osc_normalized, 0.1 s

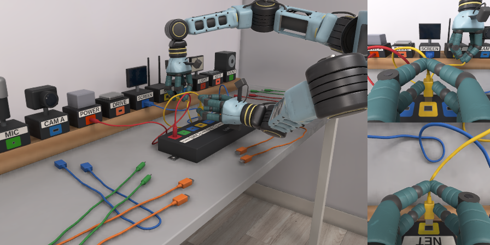R 561 -364 76, -6 5 -100, 66 75 0, 0, tips 19 -3 130, 19 6 131, -19 12 131, -19 -11 131. L 509 -163 106, 74 -67 3, -67 -74 -1, 0, tips 18 2 130, 19 -6 131, -19 -12 130, -19 12 130. Base. Camera 638 779 369, -7 -94 -32, -100 8 0

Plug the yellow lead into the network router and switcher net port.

[0.013, -0.009, 0.002, 0.000, 0.000, 0.000, 1.00, 0.000, 0.000, 0.000, 0.000, 0.000, 0.000, 0.000, 0.000, 0.000, 0.000, 0.000, 0.000, 0.000, 0.002, -0.023, -0.007, -0.006, 0.005, 1.00, 0.000, 0.000, 0.000, 0.000, 0.000, 0.000, 0.000, 0.000, 0.000, 0.000, 0.000, 0.000, 0.000, 0.000, 0.000]
